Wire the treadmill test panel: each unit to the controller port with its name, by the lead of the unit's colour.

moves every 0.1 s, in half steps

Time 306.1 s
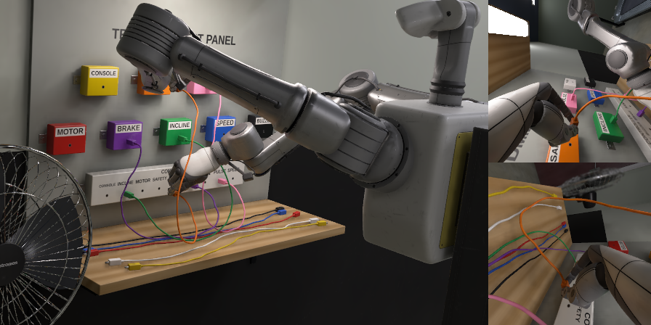C511 R464613700450571550429500429000t517539633i518561635m507548567r489547560e582538714 L460543697469565569431534436000t517462633i518439635m507452568r489454560e461509560

Rt503511497i501488496
R501498501t503512496 L503498500
hold
Rt503512496
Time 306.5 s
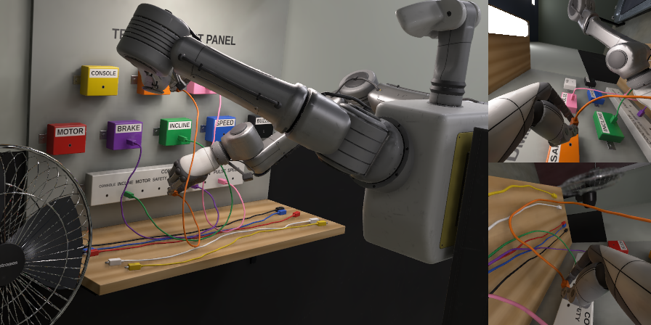C511 R463613700450571550429500429001t517538634i517562636m507549567r489547560e582538714 L460543697468565569431534436000t517462633i518439635m507452568r489454560e461509560

hold
hold
R506500500
L504498498
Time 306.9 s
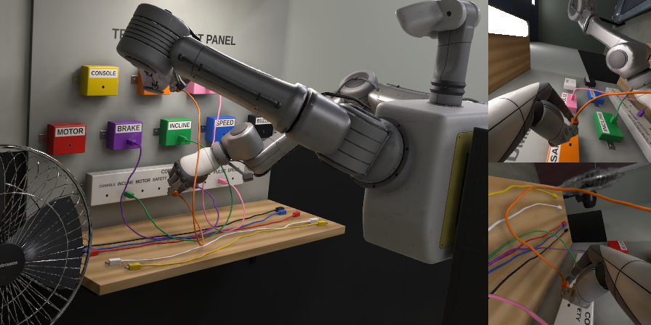C511 R464613700450571550429500429001t517538634i517562636m507549567r489547560e582538714 L460543697468565569431534436000t517462633i518439635m507452568r489454560e461509560

hold
hold
hold
hold
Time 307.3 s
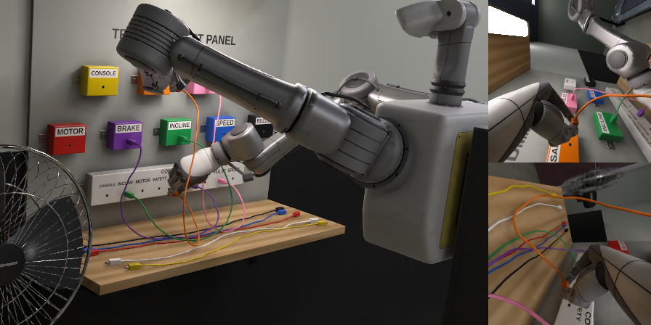C511 R464613701450571550429500429001t517538634i517562636m507549567r489547560e582538715 L460543697468565569431534436000t517462633i518439635m507452568r489454560e461509560

hold
hold
hold
hold
